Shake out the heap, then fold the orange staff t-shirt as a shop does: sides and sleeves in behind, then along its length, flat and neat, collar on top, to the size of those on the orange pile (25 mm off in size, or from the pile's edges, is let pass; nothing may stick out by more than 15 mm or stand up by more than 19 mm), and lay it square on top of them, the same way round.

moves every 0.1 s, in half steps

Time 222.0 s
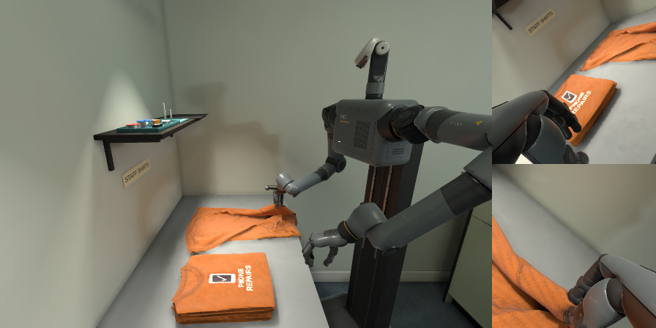C517 R549657550500600500497500600000t516535624i524550625m506551625r487547621e630596561 L563629404491600503593509465028t517476624i526431625m506431625r485431621e645524363

R497530471e483504491
R498530473e488506484
R499530475e488506484
R501530478e485504495
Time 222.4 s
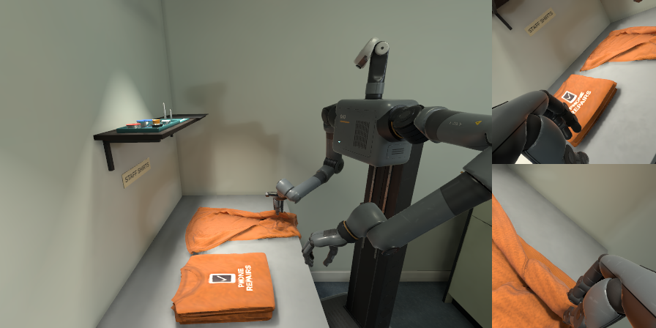C517 R548663544500600500497500600000t516535624i524550625m506551625r487547621e627597558 L563629405492600503593509465028t517476624i526431625m506431625r485431621e645524363

R500526484e482502506
R498518489e483500507
R501512495e490500506
hold
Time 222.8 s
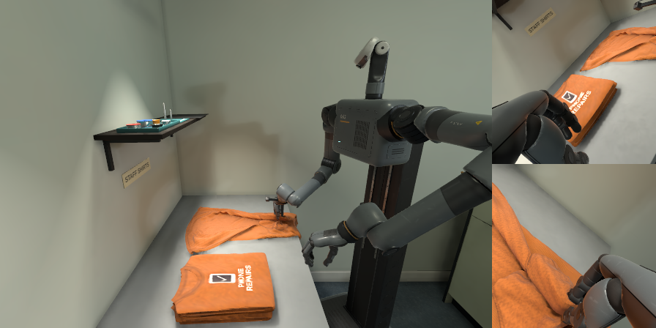C517 R548668542500600500497500600000t516535624i524550625m506551625r487547621e624597559 L563629405492600503593509465028t517476624i526431625m506431625r485431621e645524363

R500500500
hold
hold
hold
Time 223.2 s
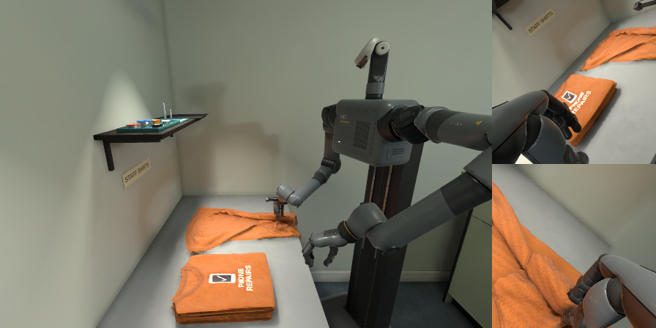C517 R548668542500600500497500600000t516535624i524550625m506551625r487547621e624597559 L563629405491600503593509465028t517476624i526431625m506431625r485431621e645524363

R499490503
R501480506
R502474511
R501472518
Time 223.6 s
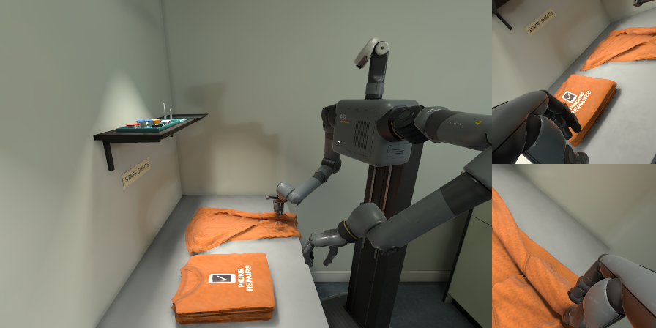C517 R548664543500600500497500600000t516535624i524550625m506551625r487547621e625597560 L563629405492600503593509465028t517476624i526431625m506431625r485431621e645524363

R500474523
R500480528
R498486533
R499490538
